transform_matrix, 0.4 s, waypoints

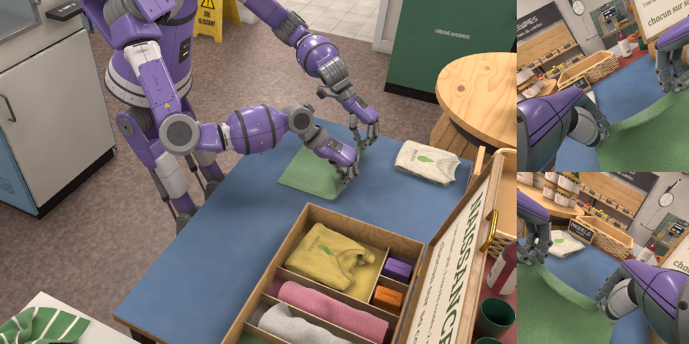R 576 -69 866, 12 16 -98, 99 8 13, 0, tips 14 46 122, 22 56 126, 4 55 125, -13 49 122. L 576 85 865, 12 -16 -98, -99 7 -13, 0, tips 15 -45 123, 21 -58 126, 4 -57 125, -12 -52 122. Base. Camera 787 -1004 1699, -33 67 -66, 89 45 0
right matrix: -0.094 0.988 0.118 0.576 0.985 0.075 0.157 -0.069 0.146 0.131 -0.981 0.866; gripper: 0.000; thumb: 0.014 0.046 0.122; index: 0.022 0.056 0.126; middle: 0.004 0.055 0.125; ring: -0.013 0.049 0.122
left matrix: -0.088 -0.989 0.121 0.576 -0.985 0.068 -0.158 0.085 0.148 -0.133 -0.980 0.865; gripper: 0.000; thumb: 0.015 -0.045 0.123; index: 0.021 -0.058 0.126; middle: 0.004 -0.057 0.125; ring: -0.012 -0.052 0.122
base: 0.000 0.000 0.000

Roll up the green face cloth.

right matrix: -0.112 0.957 0.267 0.602 0.985 0.072 0.155 -0.070 0.129 0.281 -0.951 0.841; thumb: 0.021 0.079 0.100; index: 0.019 0.030 0.113; middle: 0.005 0.041 0.118; ring: -0.013 0.050 0.122
left matrix: -0.108 -0.958 0.268 0.603 -0.986 0.068 -0.152 0.085 0.127 -0.280 -0.951 0.841; thumb: 0.019 -0.075 0.106; index: 0.019 -0.035 0.115; middle: 0.005 -0.047 0.120; ring: -0.012 -0.051 0.122
